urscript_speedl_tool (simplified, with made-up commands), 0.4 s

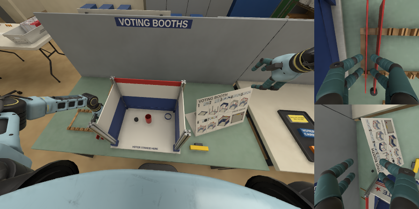R 425 299 335, 11 85 52, -6 52 -85, 56, tips 19 -37 131, 19 36 131, -19 36 131, -19 -36 131. L -379 695 344, 0 100 -2, -100 1 7, 15, tips 19 16 131, 19 -15 131, -19 -15 131, -19 16 131. Base. Camera 777, 0 83 56, 100 0 0

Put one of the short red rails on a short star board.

right: speedl(in_tool([0.000, 0.000, 0.000, 0.00, 0.00, 0.00]), a=5)
right: rq_move(125)
right: set_thumb([0.000, 0.000, 0.000])
right: set_index([0.000, 0.000, 0.000])
right: set_middle([0.000, 0.000, 0.000])
right: set_ring([0.000, 0.000, 0.000])
left: speedl(in_tool([-0.002, -0.002, 0.001, 0.00, 0.00, 0.00]), a=5)
left: rq_move(220)
left: set_thumb([0.000, 0.000, 0.000])
left: set_index([0.000, 0.000, 0.000])
left: set_middle([0.000, 0.000, 0.000])
left: set_ring([0.000, 0.000, 0.000])
set_base([0.000, 0.000, 0.000])
